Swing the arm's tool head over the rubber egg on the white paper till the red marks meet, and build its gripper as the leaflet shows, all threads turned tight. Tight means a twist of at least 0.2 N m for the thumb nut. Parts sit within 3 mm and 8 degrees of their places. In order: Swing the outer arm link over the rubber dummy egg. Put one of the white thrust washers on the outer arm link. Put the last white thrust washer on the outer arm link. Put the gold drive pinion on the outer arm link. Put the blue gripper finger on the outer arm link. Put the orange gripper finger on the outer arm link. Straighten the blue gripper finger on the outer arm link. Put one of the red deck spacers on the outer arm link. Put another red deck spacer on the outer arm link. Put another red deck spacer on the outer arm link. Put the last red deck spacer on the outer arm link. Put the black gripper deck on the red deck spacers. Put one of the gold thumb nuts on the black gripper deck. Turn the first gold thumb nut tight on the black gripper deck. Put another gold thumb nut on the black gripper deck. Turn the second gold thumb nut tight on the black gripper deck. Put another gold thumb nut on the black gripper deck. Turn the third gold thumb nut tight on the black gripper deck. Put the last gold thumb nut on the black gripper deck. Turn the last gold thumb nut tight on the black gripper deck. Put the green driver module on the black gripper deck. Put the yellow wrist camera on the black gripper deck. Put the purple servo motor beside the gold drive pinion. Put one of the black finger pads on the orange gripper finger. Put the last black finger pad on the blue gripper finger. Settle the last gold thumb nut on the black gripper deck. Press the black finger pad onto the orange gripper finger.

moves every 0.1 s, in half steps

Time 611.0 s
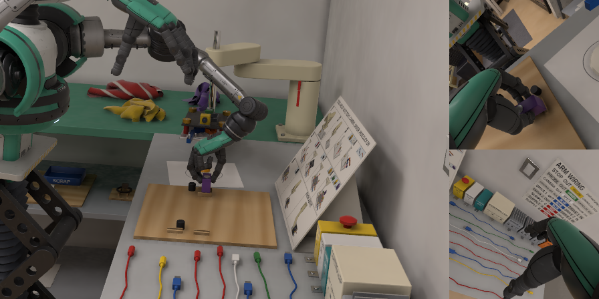C518 R480565540500600500600500493096t515488623i521606624m504606625r487607622l472604602e393572537 L505664697500600500600500498016t515471624i524439625m506439625r490460561l479461555e471585741

L499494502
L499474507r500499497l500499498
L501452517e490468518
L500440543
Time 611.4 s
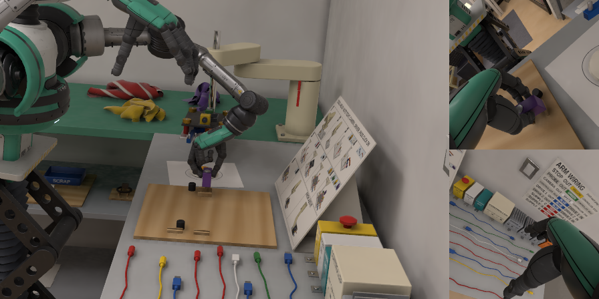C518 R480565540500600500600500493096t515488623i521606624m504606625r487607622l472604602e393572537 L505659699500600500600500498016t515471624i524439625m506439625r491459558l479460553e470582743

L501436569r499499499l500499499
L500434587500502500500
L501432591
L501432591500502500500r500499499l500499499
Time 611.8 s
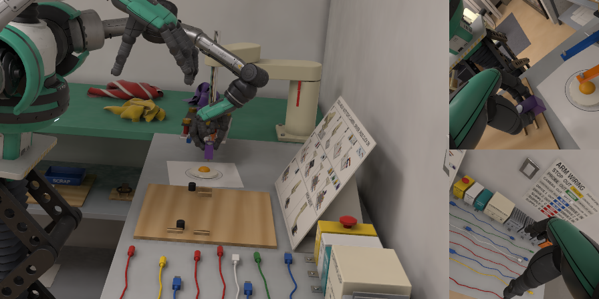C518 R480565540500600500600500493096t515488623i521606624m504606625r487607622l472604602e393572537 L505645716501600499600499497016t515471624i524439625m506439625r490459557l478459552e464575755

L503434592
L503440595502502501500
L502446599502504501500e466480537
L502454605e470484532
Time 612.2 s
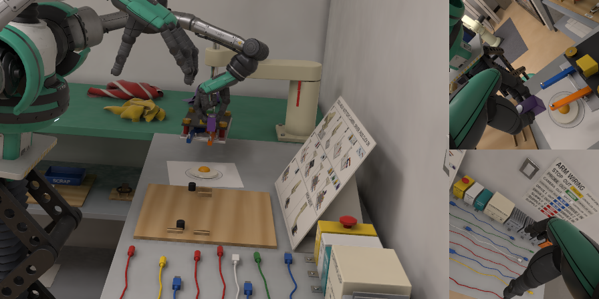C518 R480565540500600500600500493096t515488623i521606624m504606625r487607622l472604602e393572537 L505632736501600499600499495016t515471624i524439625m506439625r490458556l478458551e456571765

L503462608e471478525
L501474609503502500500e474472518
L501482612503504500500e478470510
L503488613e485478505
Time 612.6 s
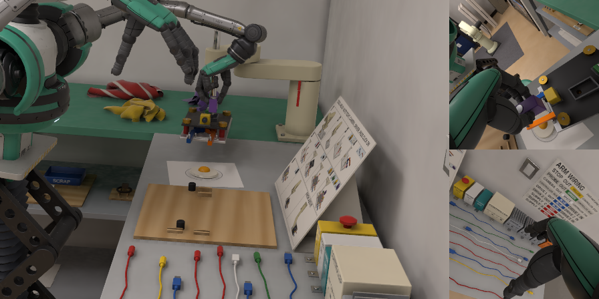C518 R480564540500600500600500493096t515488623i521606624m504606625r487607622l472604602e393572537 L505626759501600499600499494016t515471624i524439625m506439625r490458556l478458551e450566769

L503498610e493494505
L503510592503502500500
L501526569
L500538543
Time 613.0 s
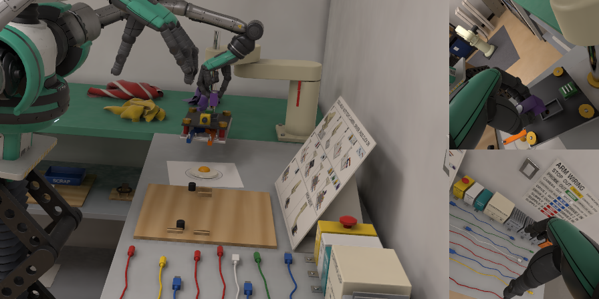C518 R480564540500600500600500493096t515488623i521606624m504606625r487607622l472604602e393572537 L505628778501600499600499493016t515471624i524439625m506439625r490458556l478458551e449567771

L502538520e505528507
L500524506
L499508502500502500500
L500500500
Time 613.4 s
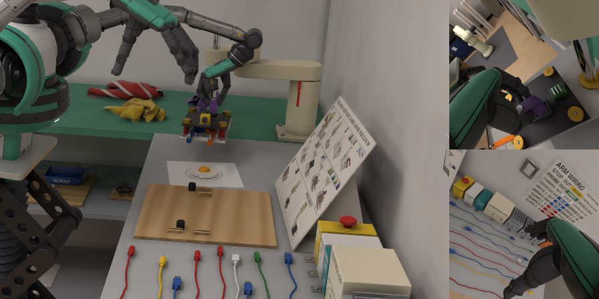C518 R480565540500600500600500493096t515488623i521606624m504606625r487607622l472604602e393572537 L505634781501600500600499492016t515471624i524439625m506439625r490458556l478458551e449570772

hold
L500500500501500498500
L500504500504500493500
L499508502503498487500
